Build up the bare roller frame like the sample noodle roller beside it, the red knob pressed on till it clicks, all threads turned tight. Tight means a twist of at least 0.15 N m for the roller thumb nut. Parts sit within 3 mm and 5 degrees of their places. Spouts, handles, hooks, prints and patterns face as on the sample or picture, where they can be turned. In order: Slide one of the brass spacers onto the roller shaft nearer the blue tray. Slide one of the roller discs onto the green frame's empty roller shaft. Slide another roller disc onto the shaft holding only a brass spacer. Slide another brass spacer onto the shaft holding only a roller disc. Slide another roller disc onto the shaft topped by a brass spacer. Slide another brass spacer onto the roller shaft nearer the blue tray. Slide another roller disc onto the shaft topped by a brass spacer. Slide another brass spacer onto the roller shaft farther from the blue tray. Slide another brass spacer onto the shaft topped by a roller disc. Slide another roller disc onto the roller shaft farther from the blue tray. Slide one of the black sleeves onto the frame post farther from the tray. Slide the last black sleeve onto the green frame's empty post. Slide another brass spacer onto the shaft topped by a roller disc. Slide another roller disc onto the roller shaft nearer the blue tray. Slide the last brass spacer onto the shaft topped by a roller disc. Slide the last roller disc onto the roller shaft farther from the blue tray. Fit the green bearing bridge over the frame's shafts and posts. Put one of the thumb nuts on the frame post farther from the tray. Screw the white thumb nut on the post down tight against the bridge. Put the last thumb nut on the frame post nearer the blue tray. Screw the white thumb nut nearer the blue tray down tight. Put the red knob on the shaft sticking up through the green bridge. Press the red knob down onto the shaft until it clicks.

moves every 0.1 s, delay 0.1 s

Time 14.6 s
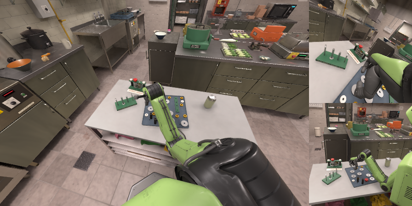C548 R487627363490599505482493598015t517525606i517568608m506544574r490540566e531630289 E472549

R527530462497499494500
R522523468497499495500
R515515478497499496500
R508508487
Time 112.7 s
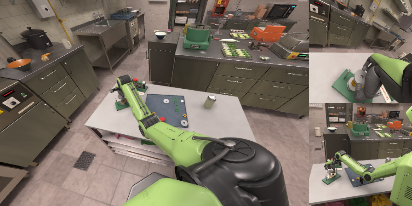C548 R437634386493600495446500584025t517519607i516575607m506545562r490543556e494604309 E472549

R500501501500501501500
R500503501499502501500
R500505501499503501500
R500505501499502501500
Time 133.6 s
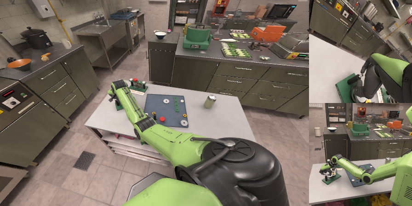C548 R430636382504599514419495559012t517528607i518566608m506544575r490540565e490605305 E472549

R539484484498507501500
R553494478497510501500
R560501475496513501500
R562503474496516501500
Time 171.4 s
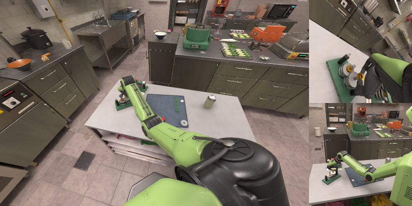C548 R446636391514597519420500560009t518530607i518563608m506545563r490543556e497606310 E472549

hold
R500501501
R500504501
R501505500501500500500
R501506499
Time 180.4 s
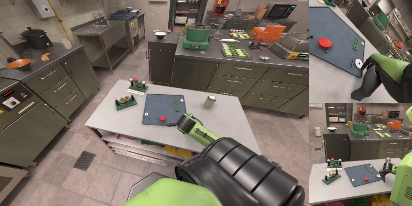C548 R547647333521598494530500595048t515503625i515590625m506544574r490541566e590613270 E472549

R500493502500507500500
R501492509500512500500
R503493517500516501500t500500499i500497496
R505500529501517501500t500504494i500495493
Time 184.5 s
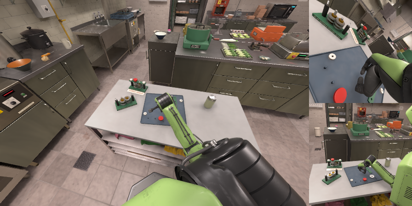C548 R508641365521598506469501595006t518531605i518561607m506543572r490540564e546629289 E472549

Ri500496501
R500500500500500500500t500504500i500495500
Rt500505500i500495500
Ri501495500
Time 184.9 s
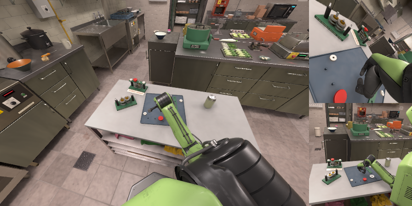C548 R508641365521598506469501595000t517535606i519556608m506544574r490540566e545629289 E472549

Ri501495500
Rt500502500
R502496499500502500500t500502500
R504492499500504501500t500504500
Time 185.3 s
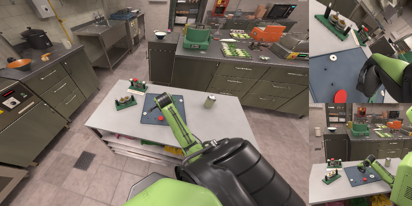C548 R509640365521598506470501595000t517538607i519551608m506544574r490540566e545629289 E472549

R507492498499509503500t500505499
R512495497499513504500
R517499495499517506500t500498502i499504501
R520503494499521507500t498485505i497517503
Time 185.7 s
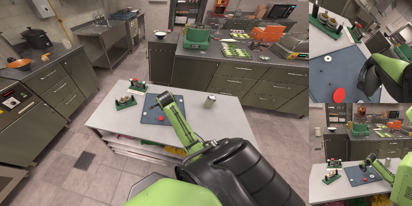C548 R513638363515599501488500599000t517540607i519553609m506544574r490540566e550628290 E472549

R523507493500523508500t498475504i496526503
R524509492501525508500t497476502i497524502
R525511492502525509500t499486500
R525512492502524508500t500494500
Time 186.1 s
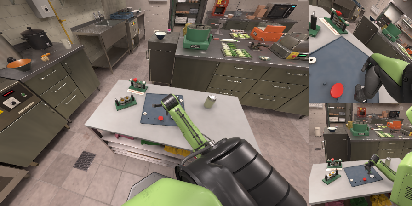C548 R523642360502600499524500597032t514514611i515580612m506544574r490540566e561626286 E472549

R523513493503522507500
R520513494503519507500
R516513495503514505500
R513512496502509504500
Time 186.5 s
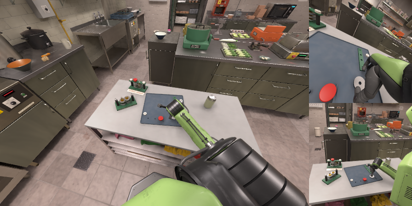C548 R532648357492600505551500586035t515512611i515581612m506544574r490540566e570624281 E472549

R508510497501505502500
R504507499
hold
R500501500
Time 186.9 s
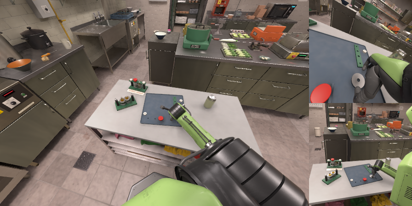C548 R533651357491599505554500584035t515512611i515581612m506544574r490540566e573623279 E472549

hold
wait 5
R499505500500497499500
R498510500500494499500
R499512500499494499500
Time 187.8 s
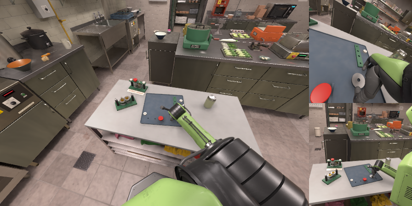C548 R533652357491599505551500586035t515512611i515581612m506544574r490540566e573623278 E472549

R500512500500495499500t501504495i501496495
R500509500500497500500t501505495i501495495
R500505500500499500500i501496497
Rt500504499i500496500
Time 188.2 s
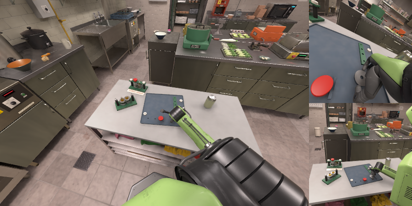C548 R533657357492600504546500589029t516516607i516577608m506544574r490540566e573624276 E472549

R500501500t500505500i500495500
Rt500503500i500499500
Rt501504499i501495498m500500499r500500499
Rt501509498i502491497m500500497r500500497
Rt501513497i502487496
R500500500m500500497r500500497
R498495500t501513497i502487496m500500497r500500497
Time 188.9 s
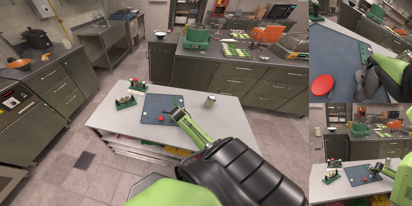C548 R533657357492600504546500589026t516519607i517575608m506544571r490540563e573624276 E472549

R495489502m500500497r500500497
R485483505500496500500m500500497r500500497
R474480508500491500500
R461480512500485500500m500500497r500501497
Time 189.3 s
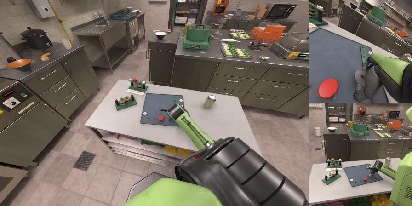C548 R527651358492600503540500592025t517519607i517575608m506544567r490540559e567625280 E472549

R451481515500480500500
R445483517500478500500m500500497
R442483518500478500500m500501497r499501499
R441483518501478500500
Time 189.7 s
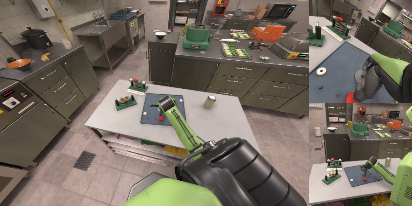C548 R504643366491600500509501600026t517519607i517575608m506544564r490541557e545629288 E472549

R441484518501479500500
R440486518500480500500t500513496r500501499
R439487517500481500500
R439487517501482501500
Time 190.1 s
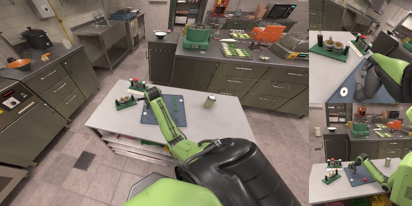C548 R478637374492600497478501598026t517519607i517576608m506545563r489543556e521625297 E472549

R440488518501483501500
R441490518501484500500
R443491517500486500500
R450494514500489501500
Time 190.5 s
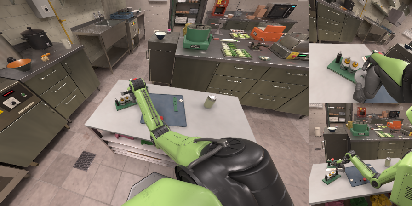C548 R452632381493600496455501589026t517519607i517576608m506545563r490543556e503614305 E472549

R458496512501492501500
R470501509501495501500
R481504506500497501500
R490506503
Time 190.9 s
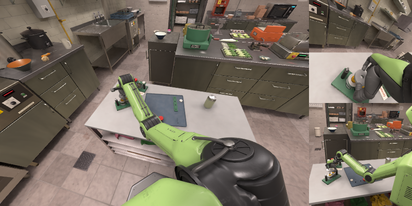C548 R437633386493600495447500585026t517519607i517576608m506545563r490543556e494605309 E472549

R496505502
R499503501500500500500
hold
hold
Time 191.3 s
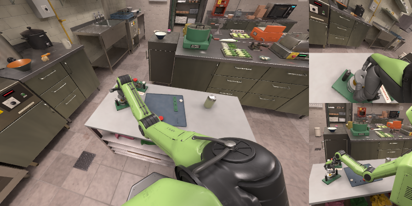C548 R437634386492600495447500585026t517519607i517576608m506545563r490543556e494604310 E472549

hold
hold
R501500500
hold
R501499499
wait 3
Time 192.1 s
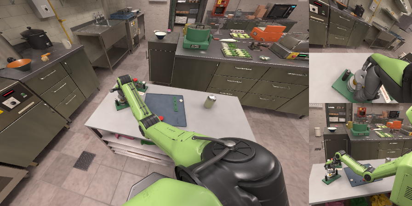C548 R437634386492600495447500585026t517519607i517576608m506545563r490543556e494604310 E472549

R500501500
R499503500
R499505501500501501500
R499505500
R500505500
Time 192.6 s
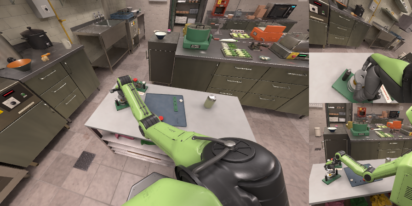C548 R437635386492600495448500585026t517519607i517576608m506545563r490543556e494605309 E472549

R500505500
R500505500
R500505500500501500500
R500505500
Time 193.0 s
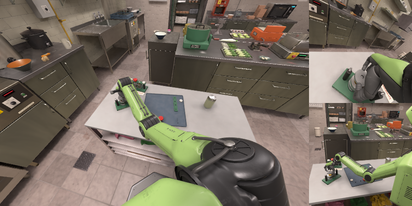C548 R437638386492600495448500585026t517519607i517576608m506545563r490543556e494605309 E472549

R500505500
R500505500500500500500
R500505500
R500505500
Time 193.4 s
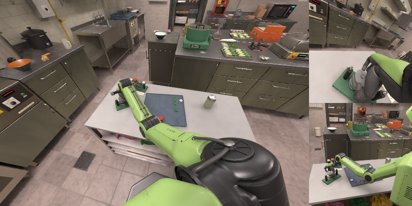C548 R437640386491599495448500586026t517519607i517576608m506545563r490543556e495606309 E472549

R500504500t500509498i501489497
R500502500t500503499i500496499
Rt500499500i500501500
Rt500498500i500503500
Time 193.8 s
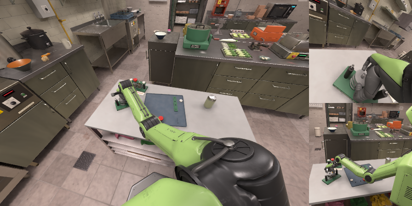C548 R437642386491600495448500586026t517519607i517576608m506545563r490543556e495606308 E472549

Rt500497502i500504501
Rt499496503i499504503
Rt499497503
Rm500499505r500498504
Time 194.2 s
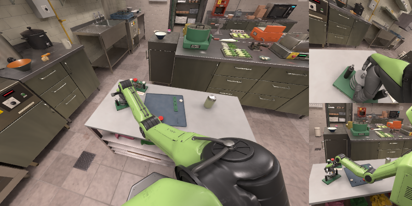C548 R437642386491600495448500586033t516515609i516581610m506545563r490543556e495606309 E472549

Rt499499500m500499506r500499505
Ri500499500m500500506r500500506
Rm500500506r500499506
Rm500500505
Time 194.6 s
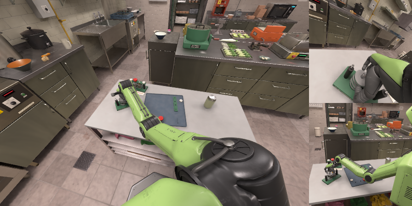C548 R437642386491600495448500586034t515514610i516581611m506544569r490542562e495606309 E472549

Rm500500503r500499503
R500500500m500500503
R500495500m500500503
R500489500
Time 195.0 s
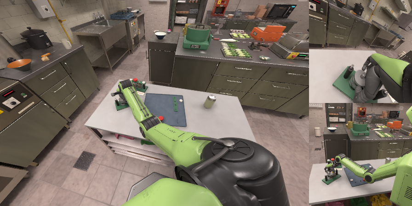C548 R437641386491600495448500586033t515514610i516580611m506544573r490541565e495606309 E472549

R500479500
R500471500i499500500m500500499
R500467500m500500499
R500469500
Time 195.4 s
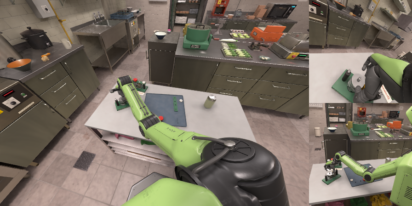C548 R437631386491599495448499585033t515514610i515580611m506544574r490541565e493603310 E472549

R500476500
R500484499
R499492499
hold
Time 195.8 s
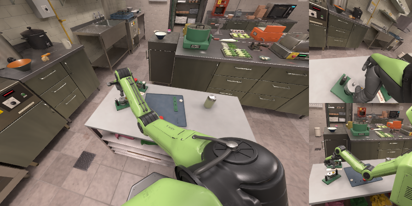C548 R437622386491599495448499585033t515514610i515580611m506544574r490541565e492601312 E472549

R500500500
hold
B501500501
B504500511
B510500527
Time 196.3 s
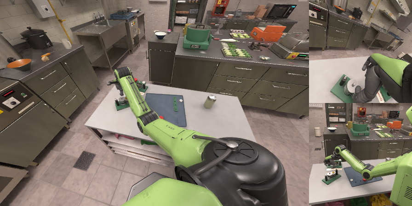C548 R437622386491599495448500585033t515514610i515580611m506544574r490541565e491601312 E472549

R498501500500499500500 B515501540
B515501538
B510500522
R502499499500500500500
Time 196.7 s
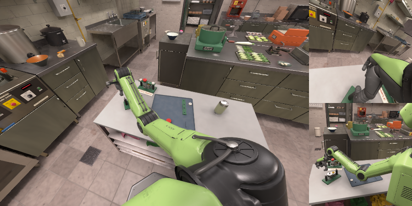C548 R437622386491600495447500585033t515514610i515580611m506544574r490541565e493601311 E472549

R503498499
hold
hold
hold
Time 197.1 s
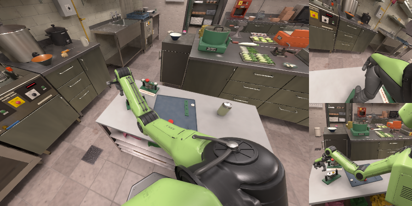C548 R437622386491600495448500585033t515514610i515580611m506544574r490541565e492601312 E472549

hold
R501499500
R502495500
R507490499500501500500t501504497i501496497
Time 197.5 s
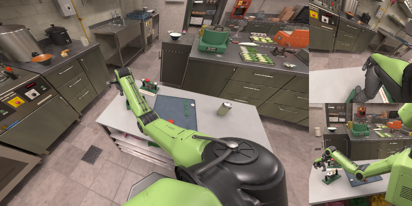C548 R437621386492600495448500585033t515514610i515580611m506544574r490541565e493601312 E472549

R519490498500504500500t500502500i500498499
R533495497500507500500t501506499i501494498m500500498r500500498
R545502497500511500500t500500499i500501500m499500500r500500501
R554507496499514500500t500504499i500496499m500500499r500500499
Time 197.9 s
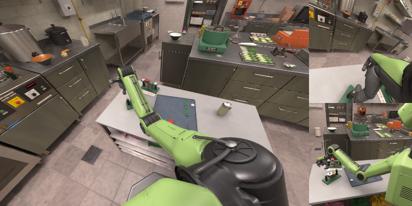C548 R447618385491600496454499589027t516518609i516576609m506544573r490541565e499607311 E472549

R560510494499516500500t500500498i500500498m500500501r500500501
R562511494500518499500i500499499
R563513495500520499500i500501499m500500501
R563513495499521500500t500499500
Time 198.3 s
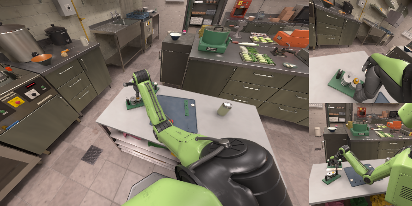C548 R473623383490600499479499598026t516518606i516575608m506544574r490541565e517617307 E472549

R563514495499523500500
R563514495500524499500
R563515494500524499500
R562516494500525499500
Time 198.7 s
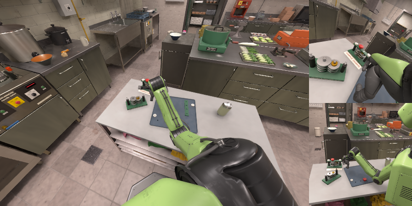C548 R504630380490600502518500598027t516518607i516576607m506544574r490541566e539622303 E472549

R560516495499526499500
R557515495499527500500
R554515495500527500500
R551515495500526499500
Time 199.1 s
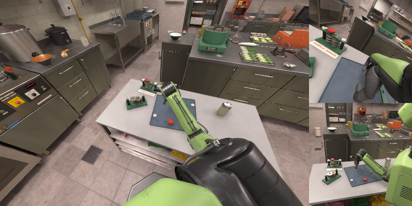C548 R526636378492600505551500586027t516518607i516576607m506544574r490541566e558620299 E472549

R548515496500526499500
R545514496500527500500
R540513496500526500500
R536511496499525499500
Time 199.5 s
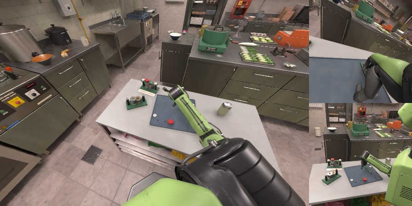C548 R546643377494600508581500559027t516518607i516576607m506544574r490541566e568617298 E472549

R530511497499523500500
R524510498500519500500
R518509498500514500500
R513508498500509500500
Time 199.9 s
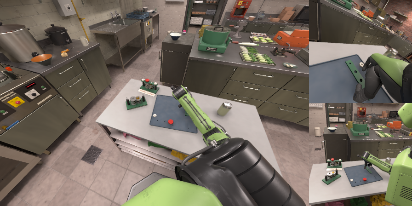C548 R558648375497600508595500531027t516518607i516576607m506544574r490541566e570615299 E472549

R507507499500504500500
R503506499500501500500
R501503499
hold
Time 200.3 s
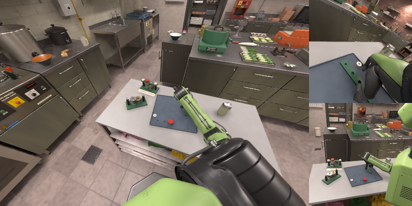C548 R561651375498600509597500525027t516518607i516576607m506544574r490541566e570615299 E472549

hold
R500505501500497500500
R500510501500494500500
R499512500500494500500
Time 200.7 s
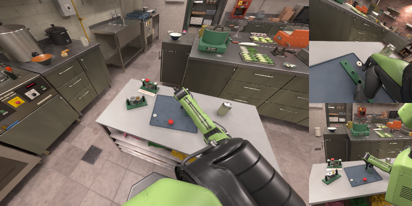C548 R561652375498600508596500528027t516518607i516576607m506544574r490541566e571616298 E472549

R499511500500494500500t501504500i501496500
R500509500500496500500t501505500i501495500
R500506500500498500500
Ri500495501
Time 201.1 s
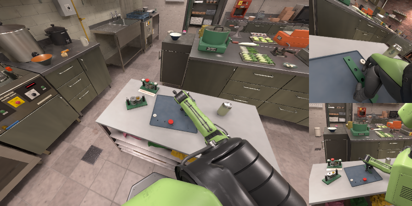C548 R561657375497600508594500535021t517522607i517572607m506544574r490541566e571616296 E472549

R499501500500499500500t500501500i500495501
Rt500501500i500498500
Rt500503500i500501500
Rt500503499i501496498m500500499
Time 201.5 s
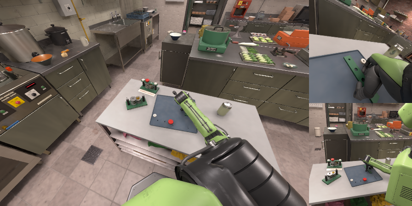C548 R560657375497600508593500536018t517523607i517569608m506544574r490541566e571616296 E472549

R500500500t500506498i501492497m500500497r500500497
Rt501509496i502488495
R500497500500501500500i502490496m500500497r500500497
R500495500500502500500t501511497i502490497m500500497r500500497
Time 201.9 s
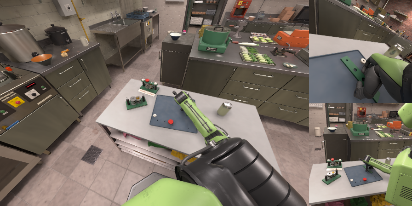C548 R560657375497600508593500536014t517525606i518565606m506544571r490541563e571616296 E472549

R500495500500502500500m500500497
R500496500t501508498i501493498
Rt500502498i500498498m500500501r500500501
Rt500498500i500501499m500500502r500500502
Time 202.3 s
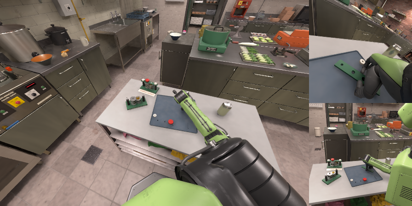C548 R561655375497600508594500534012t517527607i518565607m506544568r490541560e571616296 E472549

Rt500496499i500502499
Rt500495501i500503500
Rt500497500i499506501m500500502r500500502
Rm500500503r500500502
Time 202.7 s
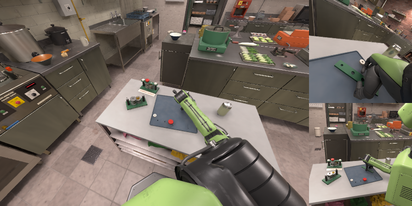C548 R561655375497600508594500534018t517523607i518567607m506544570r490541562e571616296 E472549

Ri499504501m500500503r500500503
Rm500500502
hold
Rm500500501
R500498500500501500500
